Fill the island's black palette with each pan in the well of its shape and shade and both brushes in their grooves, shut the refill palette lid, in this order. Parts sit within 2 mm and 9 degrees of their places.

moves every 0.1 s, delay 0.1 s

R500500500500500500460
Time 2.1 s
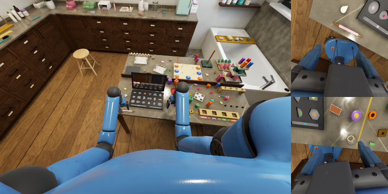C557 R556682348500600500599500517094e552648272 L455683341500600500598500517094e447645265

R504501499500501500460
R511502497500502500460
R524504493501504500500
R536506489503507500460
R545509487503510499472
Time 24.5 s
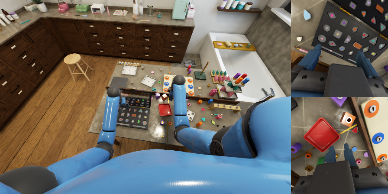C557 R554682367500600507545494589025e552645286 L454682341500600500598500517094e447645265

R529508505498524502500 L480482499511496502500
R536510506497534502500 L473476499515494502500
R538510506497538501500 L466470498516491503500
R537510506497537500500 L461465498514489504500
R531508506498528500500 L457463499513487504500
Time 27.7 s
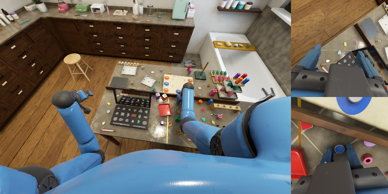C557 R580711371500600500594500534037e560641295 L404639340479583552582485556094e437647258

hold
hold
R500500500500500500495
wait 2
R500488500
R500473500
R499458499
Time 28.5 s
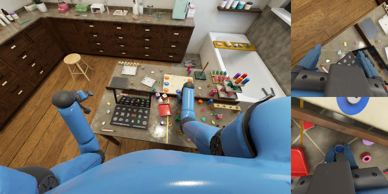C557 R580707372500600500594500534025e560641294 L404639340479583552582485556094e437647257

R495449498
R482455494
R468468488
R454483483500499500500
R443493480501499500500
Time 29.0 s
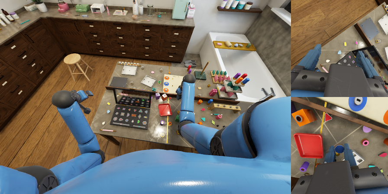C557 R570686368500600501594500534025e557642291 L404639340479583552582485556094e437647258

R439498478502499500500
R439501477502498501500
R440503477
R440504478500498501500
R439505478499498501500
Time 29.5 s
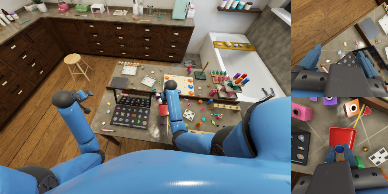C557 R537685356500600503593498536025e548647279 L404639340479583552582485556094e437647258

R439505478498498501500
R439506478498498501500
R439507478498498501500
R439508477498498500500
R439509477
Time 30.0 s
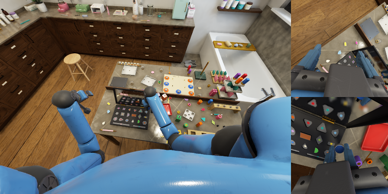C557 R504689345500600501592500540025e542647275 L404639340479583552582485556094e437647258

R440510478499499501500
R440512479500498501500
R442515480
R447517481
R459514485
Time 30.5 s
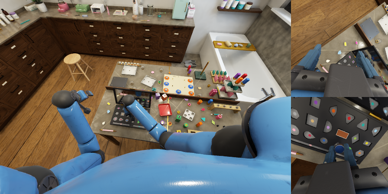C557 R472695333501600500591499542025e530645277 L404639340479583552582485556094e437647258

R473510490
R487506495
hold
R500500500
hold
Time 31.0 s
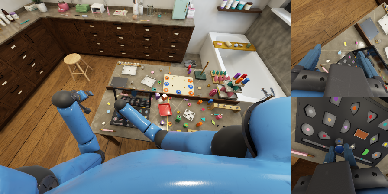C557 R462699330500600500591500542025e524643279 L404639340479583552582485556094e437647258

R500500500500499500500
R500505500
R500511500
R499517500
R500519499
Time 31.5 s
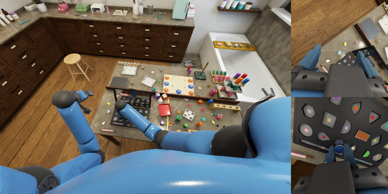C557 R462703330500600500590500543025e524643279 L404639340479583552582485556094e437647258

R500515499
R500509500
R500504500
R500501500
hold
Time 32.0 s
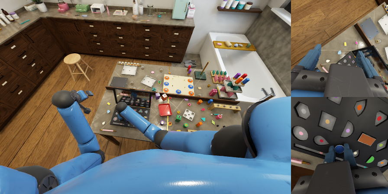C557 R462709330500600500590500543025e524643279 L404639340479583552582485556094e437647258

hold
R500500500500500500510
R500500500500500500505
hold
hold
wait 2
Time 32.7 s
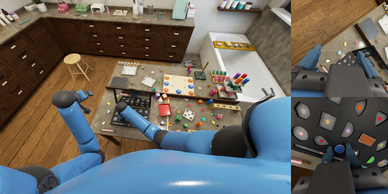C557 R462709330500600500590500543030e524642279 L404639340479583552582485556094e437647258

hold
hold
R504489500500501500500
R511479500
R529475500500503500500
R548474500499506500515
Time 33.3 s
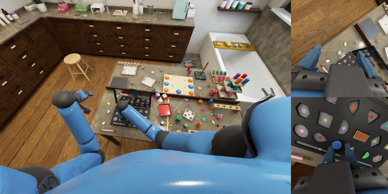C557 R466703330500600501591500542030e526643278 L404639340479583552582485556094e437647257

R558476501499507500500
R562480501500508500500
R564484501501510500500
R565487502501511499500
R565489502502511500500
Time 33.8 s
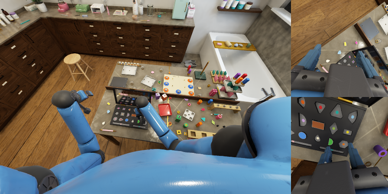C557 R498691330498600501596501527045e542649267 L404639340479583552582485556094e437647258

R565490501503511501500
R566490501503512500500
R566491501503513499500
R565492501503514499500
R566493501503514499500
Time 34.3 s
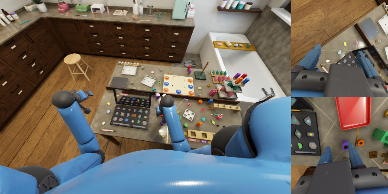C557 R534686331498600506600502504045e552650253 L404638340479583552582485556094e437647258

R566493502503513498500
R566493502503513497500
R566494502502513497500
R567496502501513498500
R568498502500512498500
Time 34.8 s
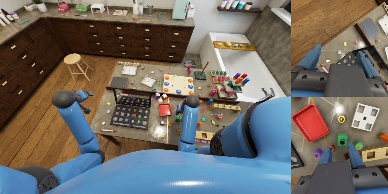C557 R569682331502599511598501480045e550649251 L404639340479583552582485556094e437647258

R567500501499511497500
R567504501498511498500
R566509502496510500500
R564513502494508502500
R559515501493507504500
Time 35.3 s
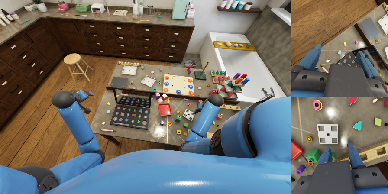C557 R605684332504600506592499461045e556649264 L404639340479583552582485556094e437647258

R545514501495505503500
R530511500498503501500
R515505500
R505501500
hold
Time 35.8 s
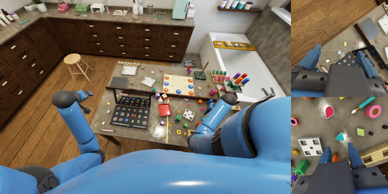C557 R622690332499600500589501455045e568646275 L404638340479583552582485556094e437647257

hold
R499508500
R499517499500499500500
R499529499500498500500
R499537499
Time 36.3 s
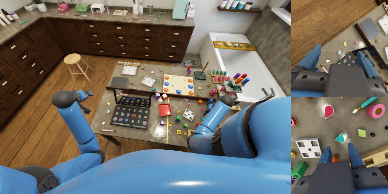C557 R622695332500600500590500456045e568646274 L404639340479583552582485556094e437647257

R499535499
R500527500
R500518500
R500510500
R500504500
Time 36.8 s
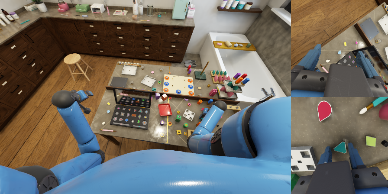C557 R622710331500600500590500457045e567646274 L404639340479583552582485556094e437647258

hold
hold
hold
R500500500500500500483
hold
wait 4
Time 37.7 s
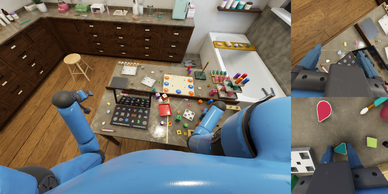C557 R622711332500600500590500457032e567646274 L404639340479583552582485556094e437647258

hold
R500500499500500500496
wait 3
R500488500
R500473500
R499458500500499500500
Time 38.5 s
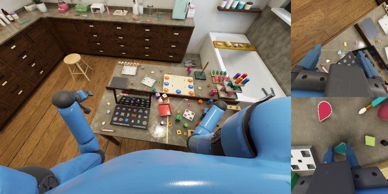C557 R622707331500600501590500457032e567647273 L404639340479583552582485556094e437647257

R495449501
R482454502501498499500
R467467504503496498500
R452480506504493497500
R442489508504491498500
